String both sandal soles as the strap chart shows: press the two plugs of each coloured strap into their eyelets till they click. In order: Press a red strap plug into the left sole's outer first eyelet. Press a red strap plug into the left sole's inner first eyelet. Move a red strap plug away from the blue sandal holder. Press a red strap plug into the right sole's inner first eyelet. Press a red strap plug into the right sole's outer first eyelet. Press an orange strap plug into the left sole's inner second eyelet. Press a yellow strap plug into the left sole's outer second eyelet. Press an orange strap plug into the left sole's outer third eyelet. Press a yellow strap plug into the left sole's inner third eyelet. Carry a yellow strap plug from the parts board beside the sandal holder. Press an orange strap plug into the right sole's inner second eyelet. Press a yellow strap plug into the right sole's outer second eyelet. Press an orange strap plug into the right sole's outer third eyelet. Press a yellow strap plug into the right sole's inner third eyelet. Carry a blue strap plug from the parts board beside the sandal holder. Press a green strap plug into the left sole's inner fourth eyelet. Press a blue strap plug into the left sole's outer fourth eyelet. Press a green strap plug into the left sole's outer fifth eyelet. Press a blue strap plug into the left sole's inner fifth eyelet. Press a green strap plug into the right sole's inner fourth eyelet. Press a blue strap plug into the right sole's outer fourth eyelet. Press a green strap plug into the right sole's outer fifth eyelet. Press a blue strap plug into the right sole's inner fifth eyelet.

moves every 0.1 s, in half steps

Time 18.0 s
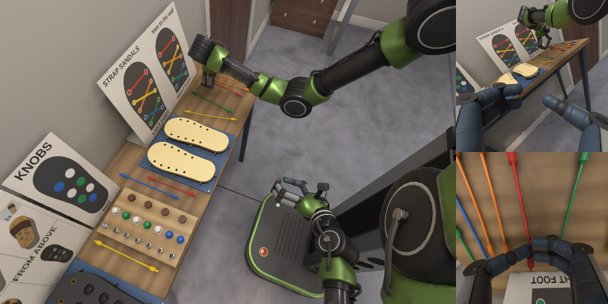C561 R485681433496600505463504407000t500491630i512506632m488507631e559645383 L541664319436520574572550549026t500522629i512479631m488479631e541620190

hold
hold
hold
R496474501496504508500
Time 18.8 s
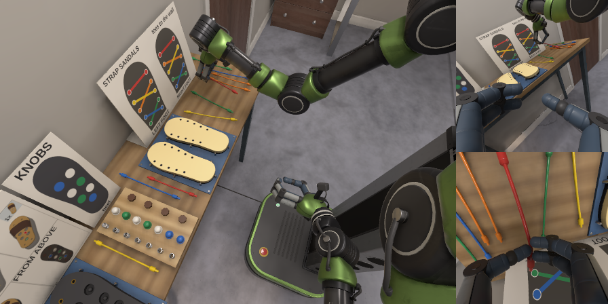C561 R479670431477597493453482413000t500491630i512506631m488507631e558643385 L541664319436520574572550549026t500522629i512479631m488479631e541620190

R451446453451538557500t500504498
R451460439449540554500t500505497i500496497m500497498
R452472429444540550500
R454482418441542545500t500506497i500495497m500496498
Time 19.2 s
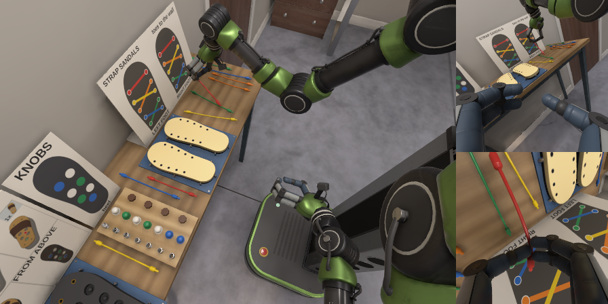C561 R470663420445580475447444436000t500491630i512506631m488507631e560644387 L541664319436520574572550549026t500522629i512479631m488479631e541620190

R455492408438542540500t500506496
R455502398436544534500
R453508392432544529500
R454514386432546524500
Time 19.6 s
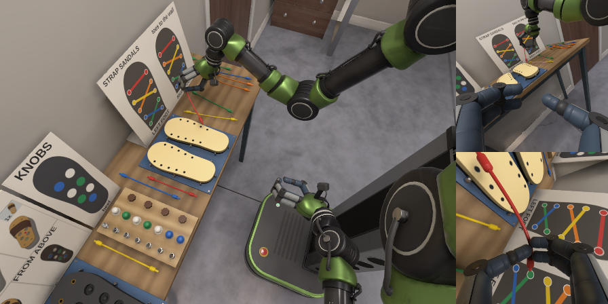C561 R461662403424556467449417477000t500491629i512506631m488507630e566648383 L541664319436520574572550549026t500522629i512479631m488479631e541620190

R453516384430548521500
R454518382429548516500
R454518382430548514500
R453516384430546511500
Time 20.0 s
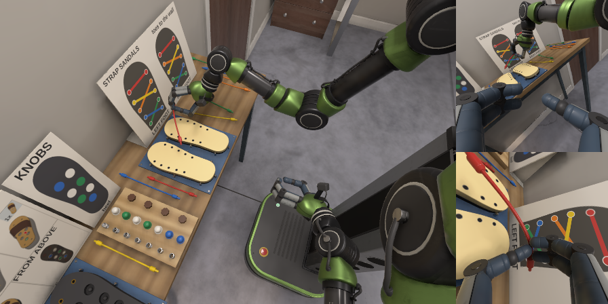C561 R452665383411536473458413525000t500491629i512506631m488507630e573652376 L541664319436520574572550549026t500522629i512479631m488479631e541620190

R456512388430546511500
R456508392429546509500
R460506394428546508500
R462502400427544506500
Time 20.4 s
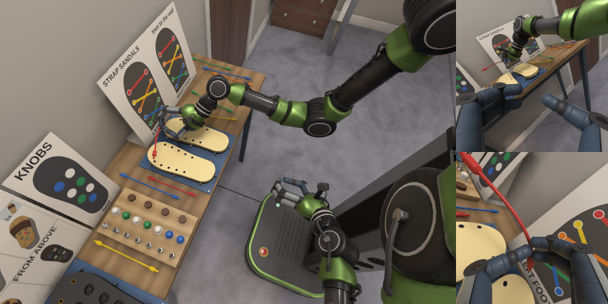C561 R444665365404523486474431567000t500491629i512506631m488507630e577654370 L541664319436520574572550549026t500522629i512479631m488479631e541620190

R467500404425542507500
R470500409425542507500
R473504414427540506500
R480514427435536503500
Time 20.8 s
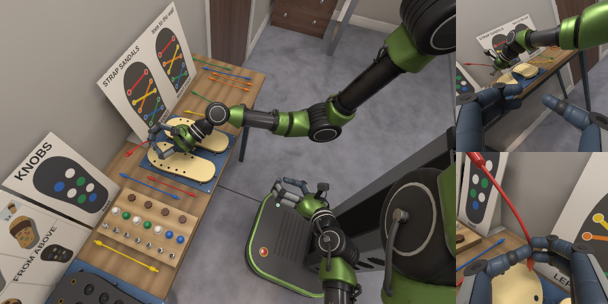C561 R438665350401517502496466594000t500491629i512506631m488506630e579655365 L541664319436520574572550549026t500522629i512479631m488479631e541620190

R485522442445530504500
R493532464461522502500
R498534479475516502500t500505498i500496498
R502526492t500503499i500497499m500498499
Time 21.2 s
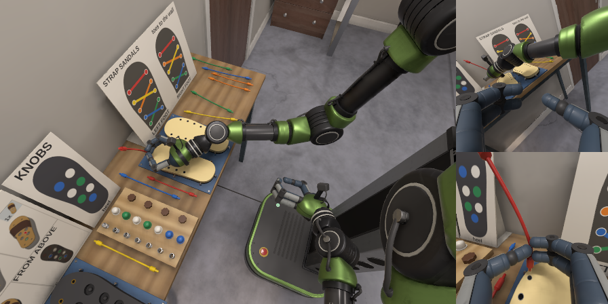C561 R437671344402518511509488599000t500491629i512506631m488506630e579654363 L541664319436520574572550549026t500522629i512479631m488479631e541620190

R503514498i500498499m500499499
hold
Ri500497498
hold
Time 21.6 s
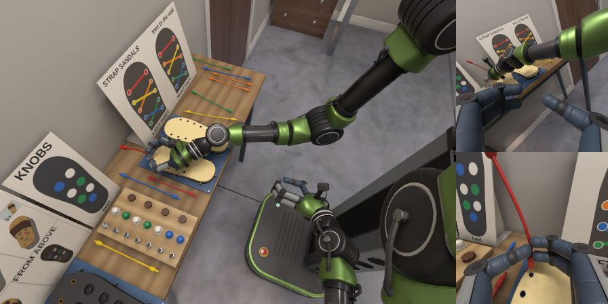C561 R437672344402517512510489599000t500491630i512506631m488507631e579654363 L541664319436520574572550549026t500522629i512479631m488479631e541620190

hold
hold
R503504501
R506508501
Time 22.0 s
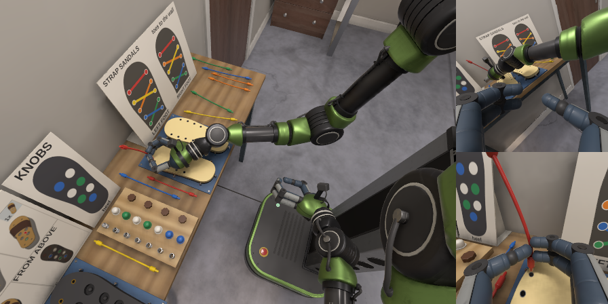C561 R437672344402517512510489599000t500491630i512506631m488507631e579654363 L541664319436520574572550549026t500522629i512479631m488479631e541620190

R506512501
R504510502
R501508502
R501506502
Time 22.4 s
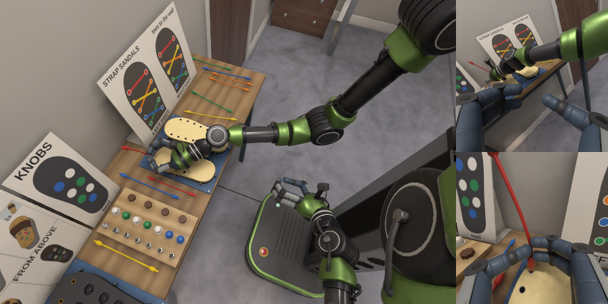C561 R437674344402517512510489599000t500491630i512506631m488507631e579655363 L541664319436520574572550549026t500522629i512479631m488479631e541620190

R503506501
R506504501
R506504501
hold
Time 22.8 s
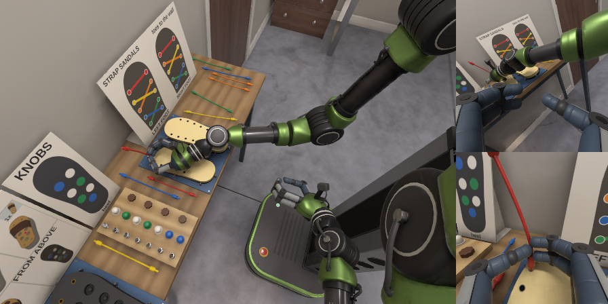C561 R437675344402517512510489599000t500491630i512506631m488508631e579655363 L541664319436520574572550549026t500522629i512479631m488479631e541620190

Rt500504498m500497499
Ri500496498
Rt500505497m500496498
Ri500495497
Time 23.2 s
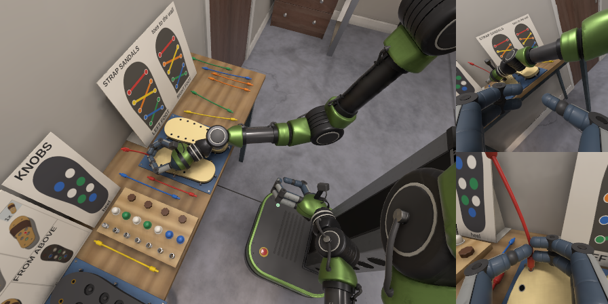C561 R437675344402517512510489599000t500492630i512506631m488507631e579655363 L541664319436520574572550549026t500522629i512479631m488479631e541620190

Rt500506496m500495497
hold
hold
hold
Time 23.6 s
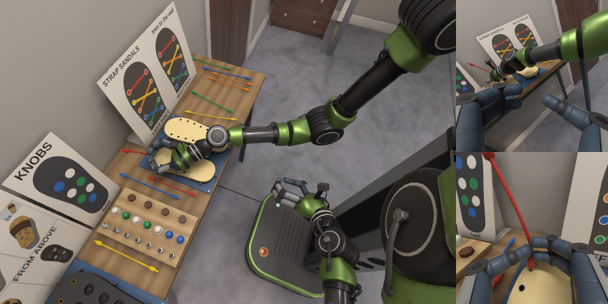C561 R437675344402517512510489599000t500492629i512506631m488507631e579655363 L541664319436520574572550549026t500522629i512479631m488479631e541620190

hold
hold
hold
hold
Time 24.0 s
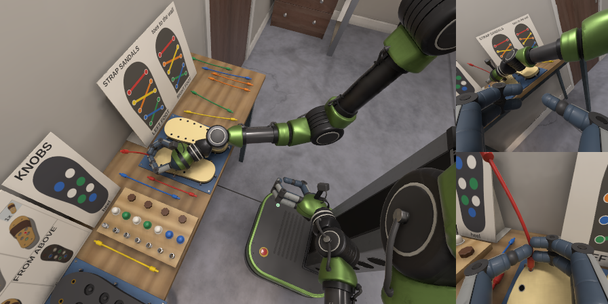C561 R437675344402517512510489599000t500492629i512506631m488507631e579655363 L541664319436520574572550549026t500522629i512479631m488479631e541620190

hold
R504502499t500508495i500493496m500494497
R507502500m500493496
R509504499t500508494
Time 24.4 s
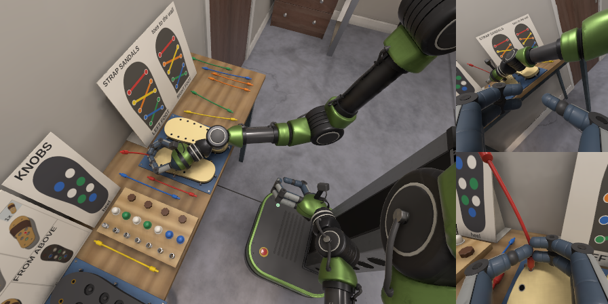C561 R437675344402517512510489599000t500492629i512506631m488507631e579655363 L541664319436520574572550549026t500522629i512479631m488479631e541620190

R512504499
R512506499i500493496
R512508499t500508495
R509510499
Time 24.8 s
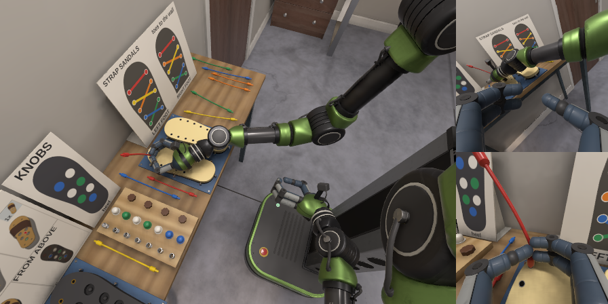C561 R438675344402517512510489599000t500493628i512505631m488508631e580655363 L541664319436520574572550549026t500522629i512479631m488479631e541620190

R509512499
R507514500
R506518498
R504518499
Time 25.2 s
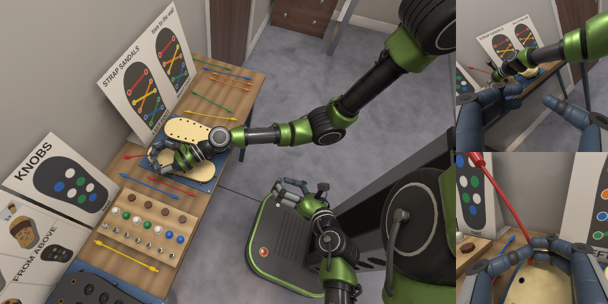C561 R439676344402517512510488599000t500493628i512505631m488508631e580655363 L541664319436520574571550549026t500522629i512479631m488479631e541620190

R504520499
R504520499
R504522499
R504522499
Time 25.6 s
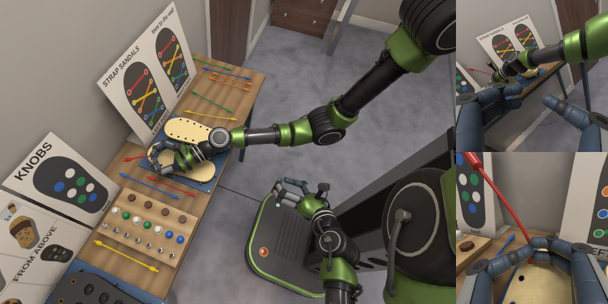C561 R439678344402517512510488599000t500494628i512505631m488508631e580655363 L541664319436520574571550549026t500522629i512479631m488479631e541620190

hold
Ri500493496
hold
hold
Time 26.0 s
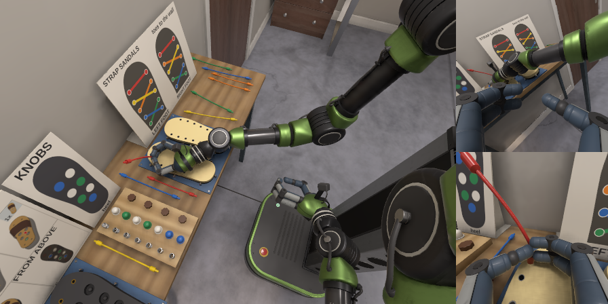C561 R439678344402517512510489599000t500494628i512505630m488508631e580655363 L541664319436520574571550549026t500522629i512479631m488479631e541620190

R504504499
R504494499t500501498i500499498m500498498
R506494498t500491500i500509500m500507499
R506494498t500484501i500516500m500511499
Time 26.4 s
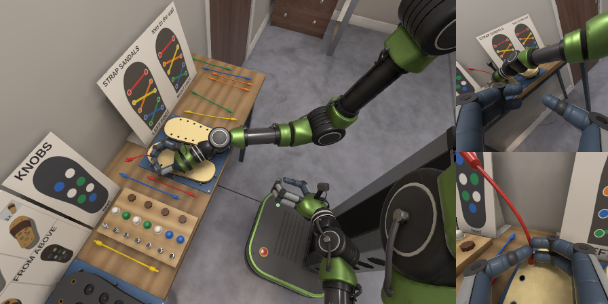C561 R439678344402518512510489599003t500490628i512509630m488510630e581655363 L541664319436520574572550549026t500522629i512479631m488479631e541620190

R512496499t500483502i500517501m500514500
R514492500t500489501i500512500
R528494498t500496500i500505500
R538492496m500502500
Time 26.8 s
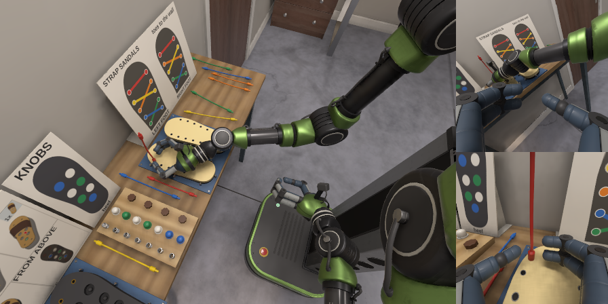C561 R442677343402518512510489599029t500476629i512522630m488522631e583655363 L541664319436520574572550549026t500522629i512479631m488479631e541620190

R552486494
R557478495
R545482496
hold
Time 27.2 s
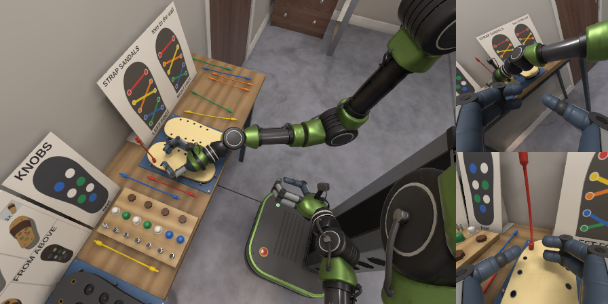C561 R450674342402518512510489599029t500476629i512522630m488522631e591657363 L541664319436520574572550549026t500522629i512479631m488479631e541620190

hold
hold
hold
hold
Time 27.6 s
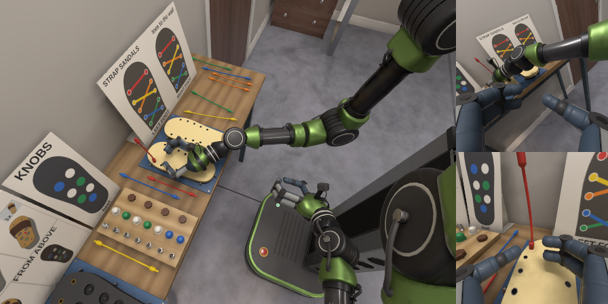C561 R450674342402518512510489599029t500476629i512522630m488522631e592657363 L541664319436520574572550549026t500522629i512479631m488479631e541620190

hold
Rt500495500i500505500m500505500 L481496493503486493500
L457494483507470486500
Rm500505500 L428492472512448475500
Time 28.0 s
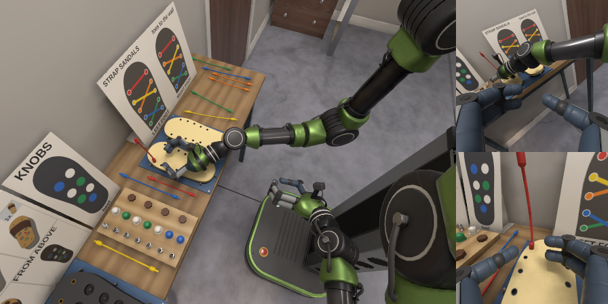C561 R450674342402518512510489599037t500472629i512526631m488526631e592657363 L536663317430522568569545557026t500522629i512479631m488479631e546620189

L409492465515434468500
Ri500501500 L394492465517426464500
R504498502 L388494470520422462500
L382494476523422463500
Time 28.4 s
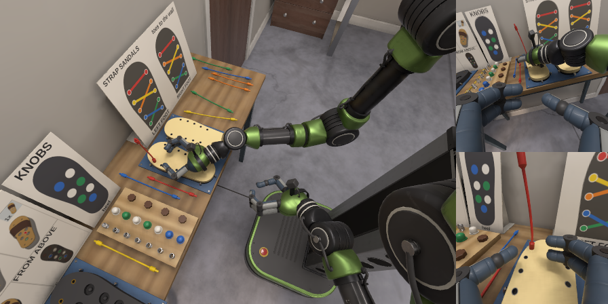C561 R450674342402517512510489599039t500471629i512527631m488528631e592657363 L518663310413533536545525586026t500522629i512479631m488479631e576624191

L378494481526424460500
L372492485530430455500
L367488493535438452500
L367478500542450452500
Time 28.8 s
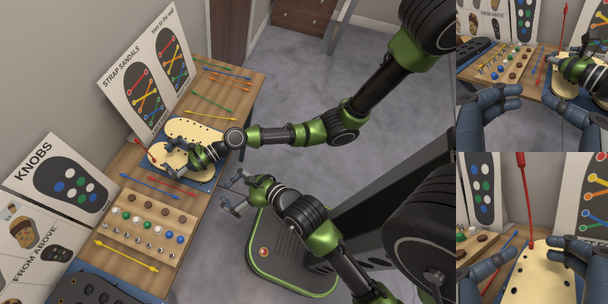C561 R450674342402517512510489599039t500471629i512528631m488528631e592657363 L496662308415553508510501599026t500522629i512479631m488479631e598638217

R500496500503500501500 L372466507548464453500
R503484501513498501500 L382456507552482455500
R504470502528494503500 L392448508552496460500
R499460506549490501500 L407442505554510466500
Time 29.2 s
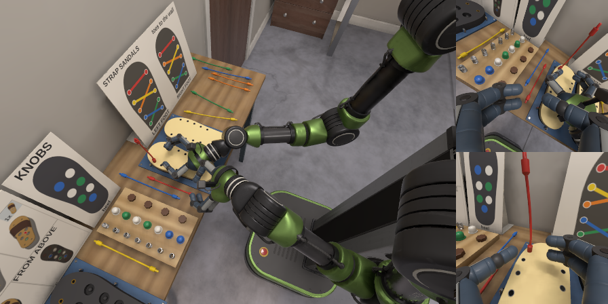C561 R451671343402516511508479598039t500471629i512528631m488528631e592657363 L476656309430569518495471596026t500522629i512479631m488479631e592652247

R490458509568488500500 L419438502555520470500
R482462512580488497500 L434440491556528472500
R481470511585490493500 L448442480557534474500
R486476507587492490500 L463446467557540474500
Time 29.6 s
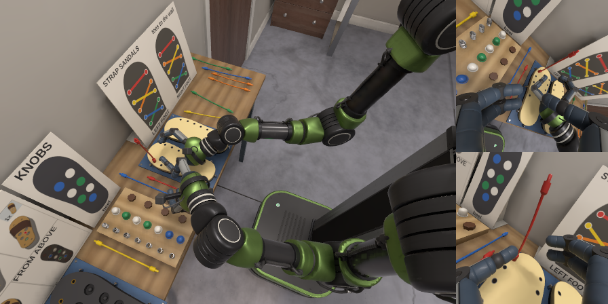C561 R448666344401512510502443582039t500471629i512528631m488528631e589657363 L466647309445570546501445584026t500522629i512479631m488479631e573657261

R491478504587494490500 L475448452560544474500
R496478501588496487500 L487452434563546472500
R498478497588498487500 L497456420566546472500
R503478493588500487500 L503464416563540475500
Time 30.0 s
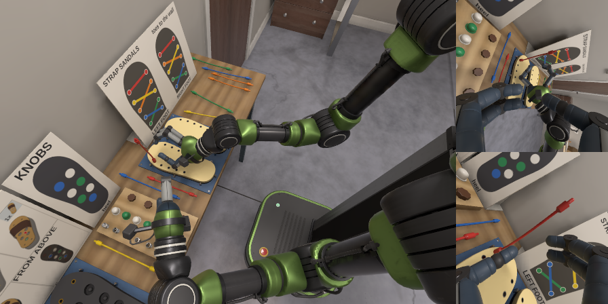C561 R446662344402513514493408537039t500471629i512528631m488528631e584656361 L463638298476550583509416553026t500522629i512479631m488479631e555657261

R503476491586502488500 L506472419555534478500
R504476488586502488500 L507482435542526484500
R502476489586504488500 L506488452531518489500
R502478489586506488500 L505494475519510492500
